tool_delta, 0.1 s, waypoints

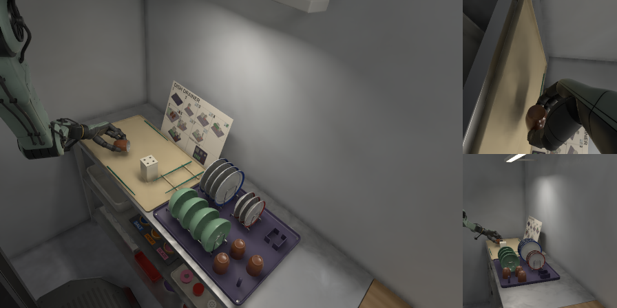R -390 869 1034, 83 56 1, 0 -3 100, 47, tips 20 22 149, 31 87 150, 8 88 150, -13 50 70. Base. Camera 1729, 10 63 77, 99 -16 0

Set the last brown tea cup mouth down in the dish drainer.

R437465523504500529486t501511499i500496499m500494499r500501498 B500500500
